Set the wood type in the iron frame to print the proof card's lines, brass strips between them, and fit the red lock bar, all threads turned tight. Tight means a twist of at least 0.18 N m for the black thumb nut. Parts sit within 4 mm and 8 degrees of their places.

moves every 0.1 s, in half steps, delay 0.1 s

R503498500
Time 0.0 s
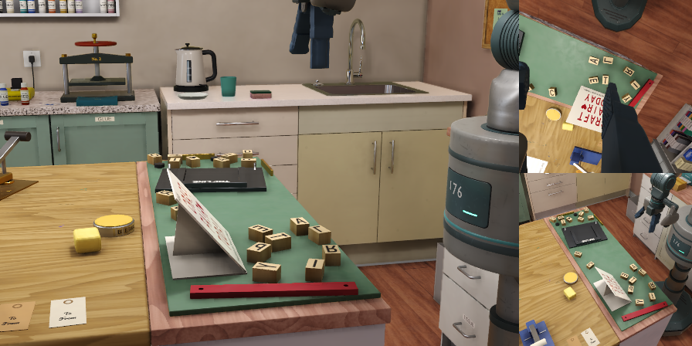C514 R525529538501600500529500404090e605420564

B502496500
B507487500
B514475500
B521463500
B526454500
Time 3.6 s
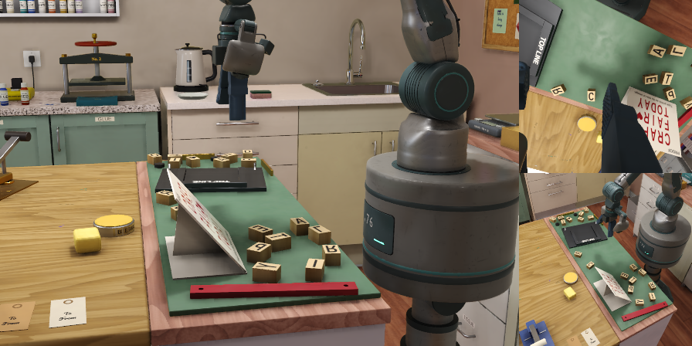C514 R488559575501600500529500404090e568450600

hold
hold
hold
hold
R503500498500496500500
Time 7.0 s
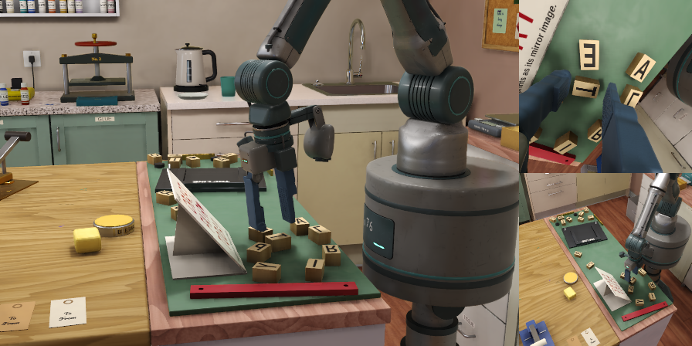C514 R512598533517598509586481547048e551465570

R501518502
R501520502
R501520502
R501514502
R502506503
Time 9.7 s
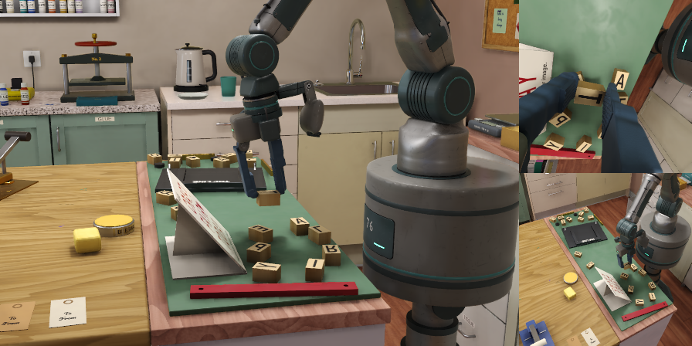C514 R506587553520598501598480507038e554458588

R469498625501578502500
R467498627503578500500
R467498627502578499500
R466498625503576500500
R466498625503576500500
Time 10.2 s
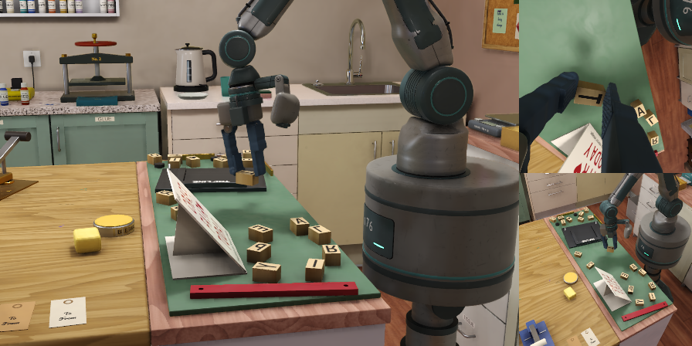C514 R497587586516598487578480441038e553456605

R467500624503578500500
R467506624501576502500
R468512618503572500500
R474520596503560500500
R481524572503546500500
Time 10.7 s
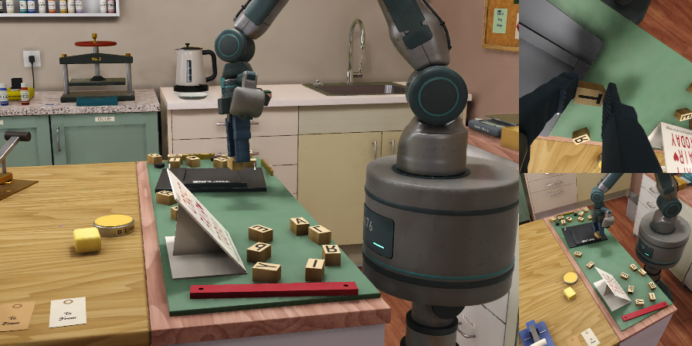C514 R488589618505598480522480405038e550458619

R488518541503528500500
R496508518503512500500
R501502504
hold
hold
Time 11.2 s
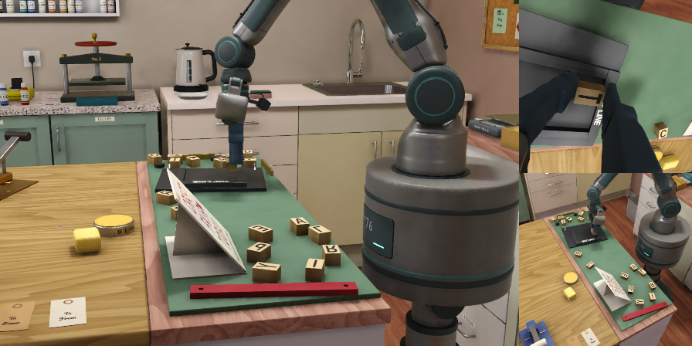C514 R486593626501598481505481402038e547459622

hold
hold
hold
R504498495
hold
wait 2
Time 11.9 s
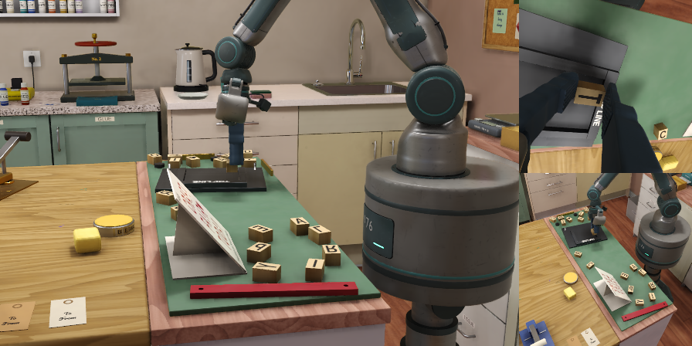C514 R486593625501598481505481402038e547459622

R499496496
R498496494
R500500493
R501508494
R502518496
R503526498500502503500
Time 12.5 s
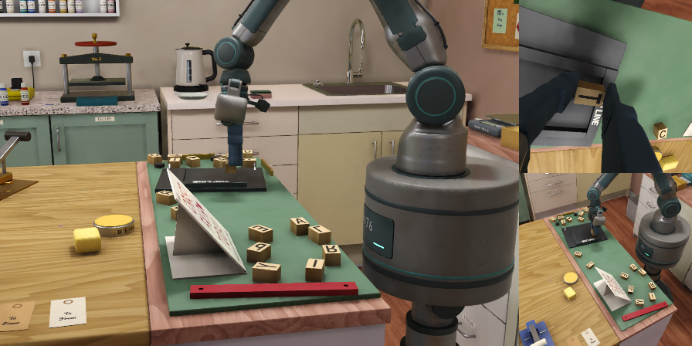C514 R485594624502598481505481402038e546460622

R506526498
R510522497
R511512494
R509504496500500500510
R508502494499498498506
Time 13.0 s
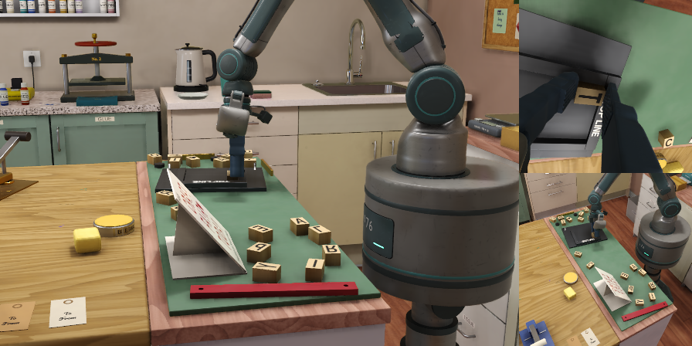C514 R486600624500598481505481402038e544461622

hold
hold
R503498498500500500500
hold
hold
hold
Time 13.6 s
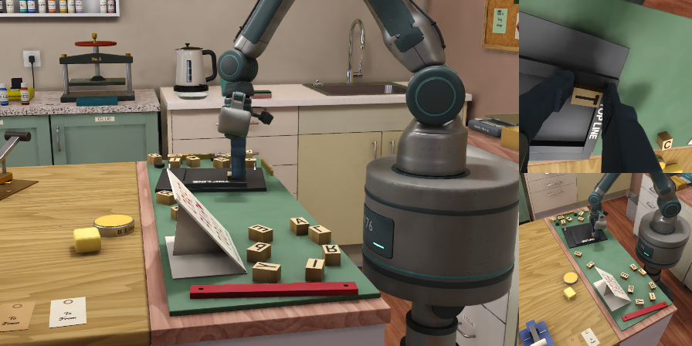C514 R487600623501598481505481402044e543462622

hold
R503490500
R503482500
R501466504501502502500
R500456513500506500503
R495462536500512500500
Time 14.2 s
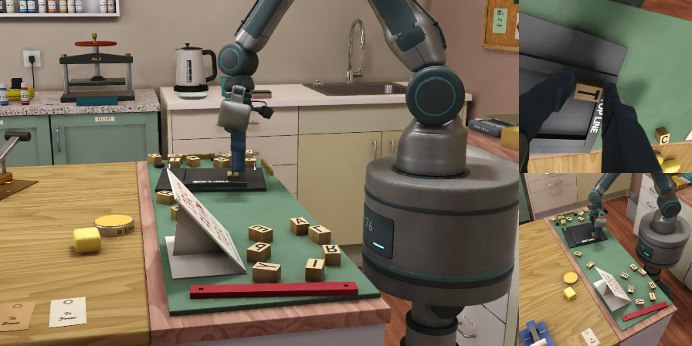C514 R487594625500598481503481402045e548459622

R489478563500520500500
R482490590500528500500
R478496608500534500500
R477498619500538500500
R476496622502540499500
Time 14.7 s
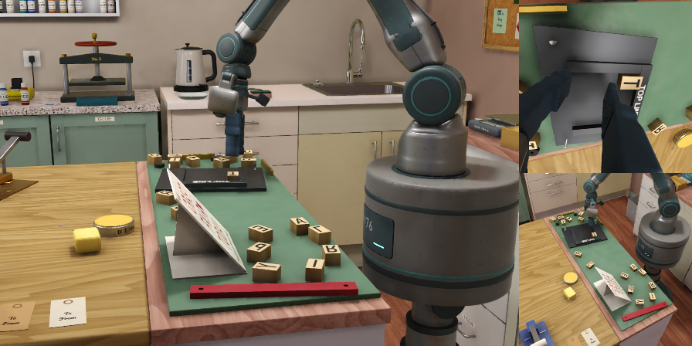C514 R481592649495598480477480405047e547462633

R478498621503540500500
R477500619503540500500
R477504619501540502500
R477510614501536502500
R482518593503530500500
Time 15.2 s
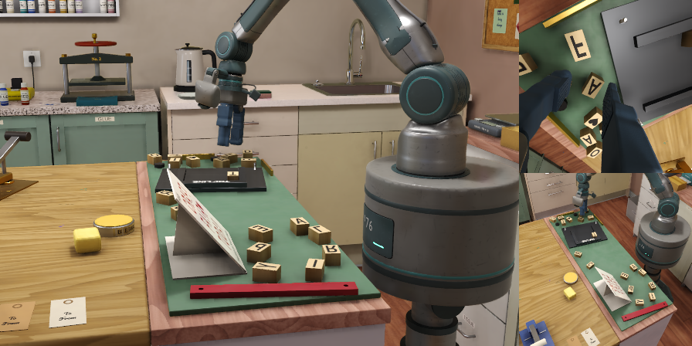C514 R475593682489598483445480419047e543471648

R486522568503522500500
R491516539503514500500
R498508517
R502502503501502502500
hold
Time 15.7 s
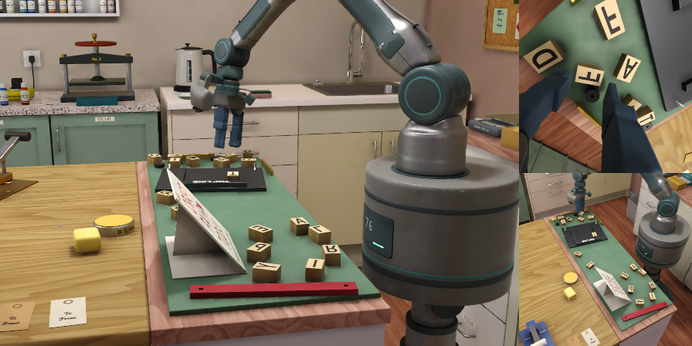C514 R472597692487598485436481426047e540476654

R502496499
hold
hold
hold
R502500499500498500500
R502504499
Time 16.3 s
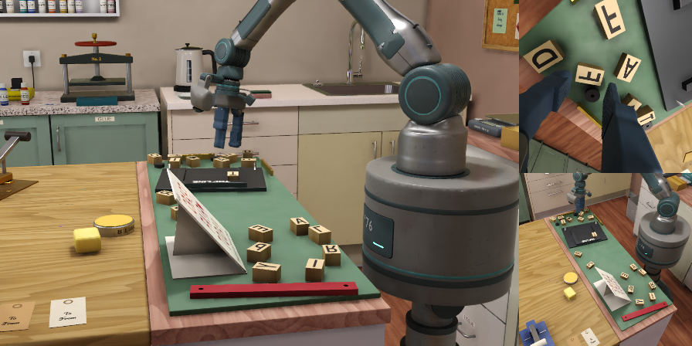C514 R472597692487598485436481425047e540476654

R502512496500498500500
R502516496500496500500
R503520498
R503520500
R503514500
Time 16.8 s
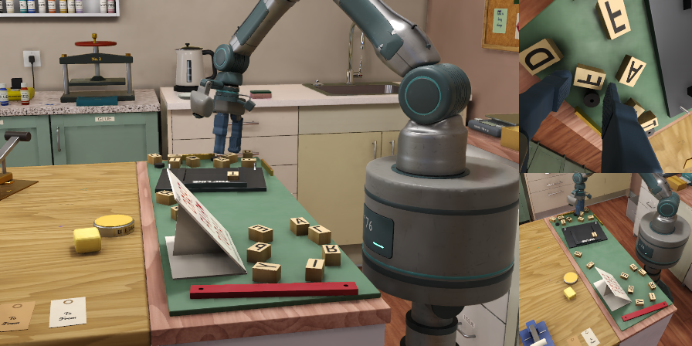C514 R472602692488598485438481424047e538478656

R502504499
hold
hold
R502498499500500500488
hold
hold
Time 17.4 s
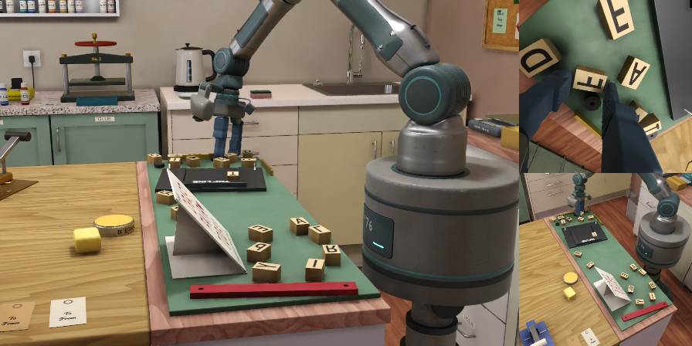C514 R472603692488598485438481424047e538479656

hold
hold
hold
R503496498501500502495
hold
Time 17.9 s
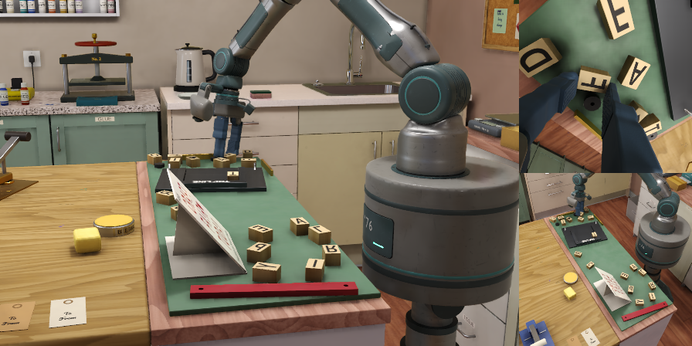C514 R472604692488598485438481424038e538479656

hold
hold
R503490500
R502478499
R502454496
R503438490500498500500
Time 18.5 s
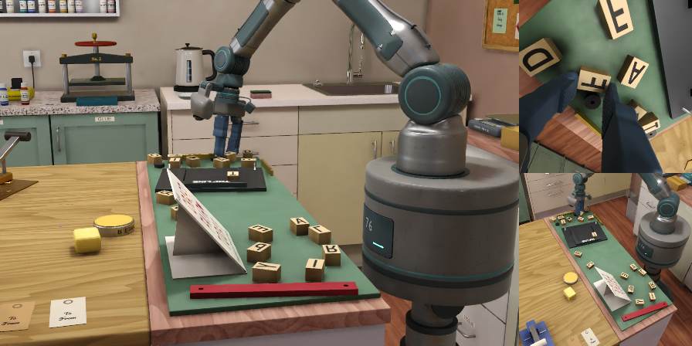C514 R472601692487598485438481424038e539476654

R505434469499492498500
R505442446499484498500
R502462416500474500500
R502482392500466500500
R504496378500462500500
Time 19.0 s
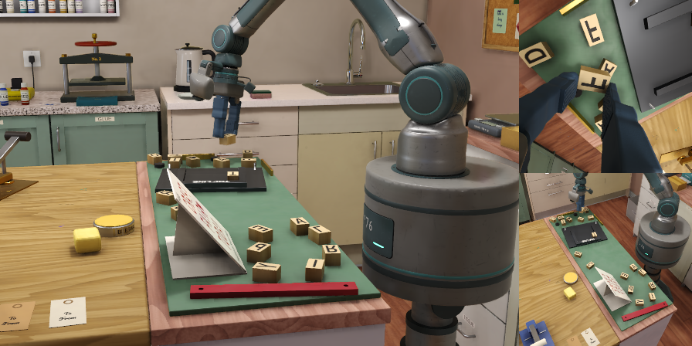C514 R472588678490598484450481416038e543468643

R505498372500460500500
R505498372497460500500
R505498372497460500500
R504504375497462500500
R505510379498464501500
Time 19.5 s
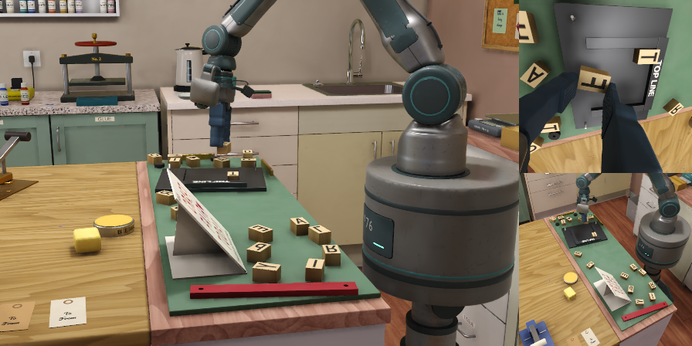C514 R473588644497598482483481403038e543463628

R503518400498470501500
R504522425498476501500
R502516456497486500500
R503508480499494498500
R502502493500498500500
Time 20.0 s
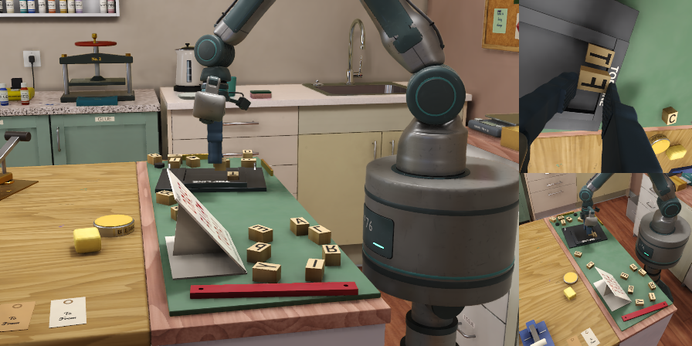C514 R473593624501598481505481402038e540464622

hold
hold
hold
R500500500
R498506501
R500518500
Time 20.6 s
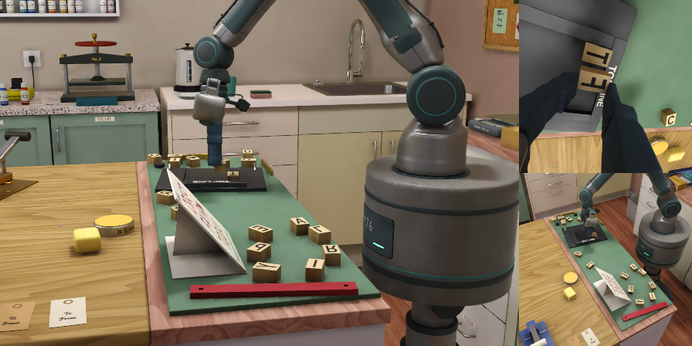C514 R473593624501598481505481402038e539464622

R502526499
R508528497
R511522494
R511512494
R511504494500500500510
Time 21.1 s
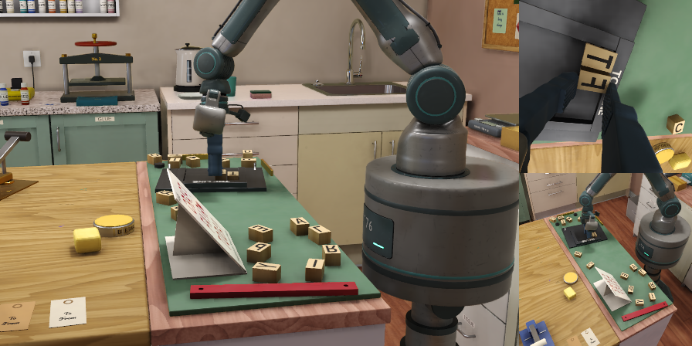C514 R474600624501598481505481402038e537466622

R509500496500500500506
R506498495
hold
hold
hold
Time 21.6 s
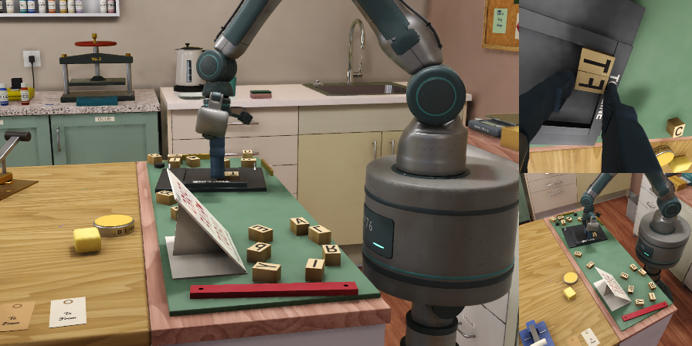C514 R475600623501598481505481402044e537466622

R502490499
R502482499
R500466503500502500500
R497456510500508500500
R485462531500520500500
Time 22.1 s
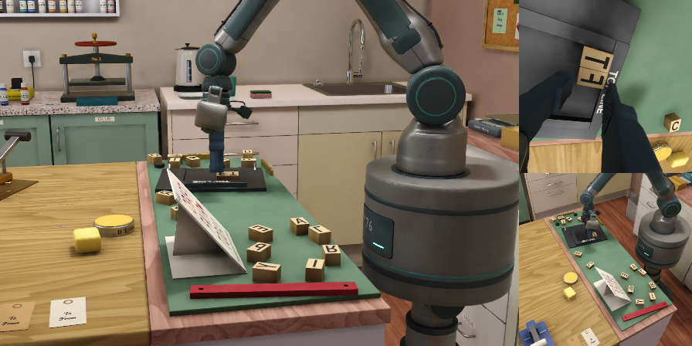C514 R474595624500598481503481402044e540464622

R473476555500532500500
R458488578500546500500
R449494595500556500500
R443498605500562500500
R443498607501564502500
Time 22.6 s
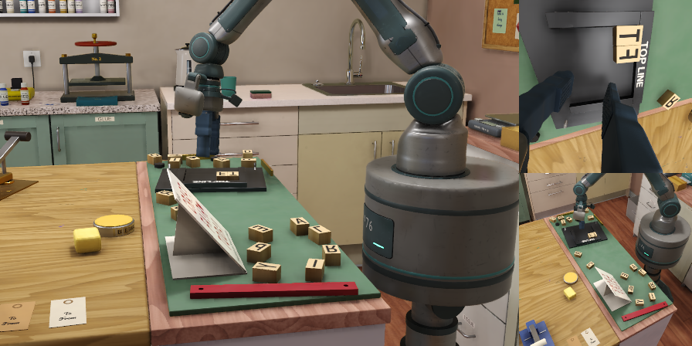C514 R462592646493598482461481410044e537468631

R443498607501566502500
R443496607501566502500
R442498606501564502500
R442498606501564502500
R443504605501564502500
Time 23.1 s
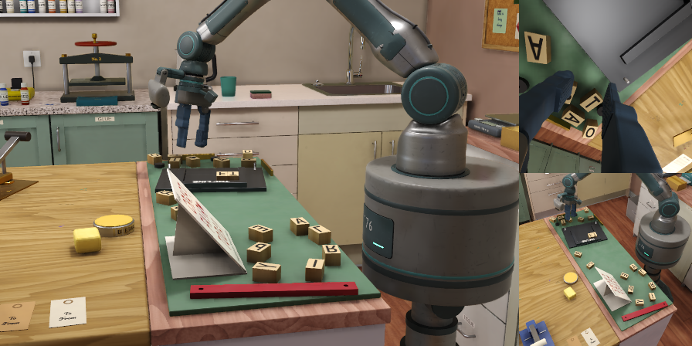C514 R446592674485598489417481448044e529479644

R445510601502560503500
R455518581502550503500
R467520559503536500500
R481516532503522500500
R492508513501510502500
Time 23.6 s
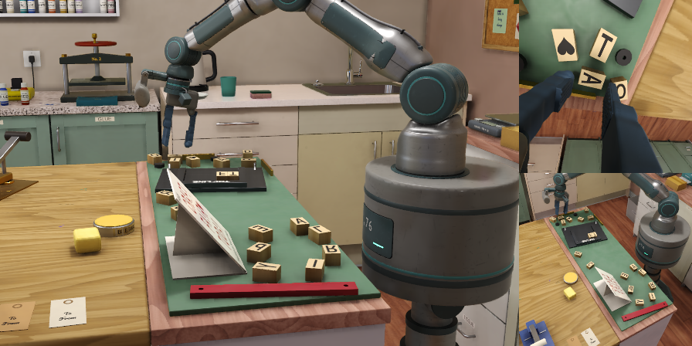C514 R435597694482598496403482485044e522493653

hold
hold
hold
R502498499
hold
R503500498
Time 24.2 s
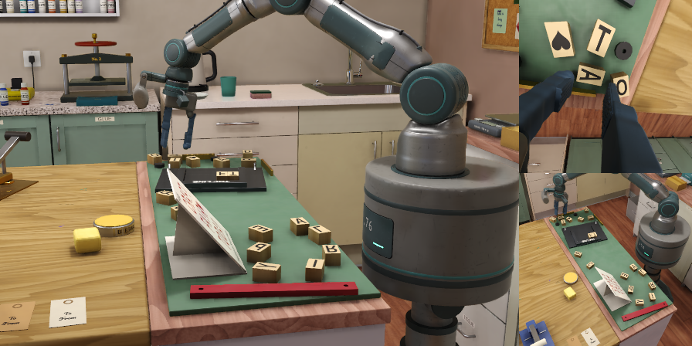C514 R435597694481598497403481486044e522493653

R503502498
R504510499
R504516499
R504520499
R503518498
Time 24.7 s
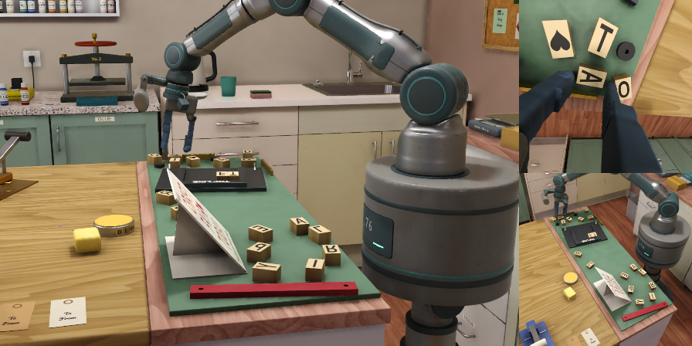C514 R435600695481598497403481486044e521495653

R503514498
R502506499
hold
hold
R503496498500500500491
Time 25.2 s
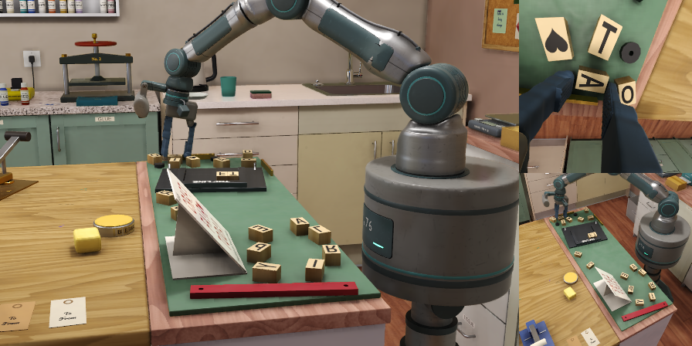C514 R435603695481598497403481486044e521496654

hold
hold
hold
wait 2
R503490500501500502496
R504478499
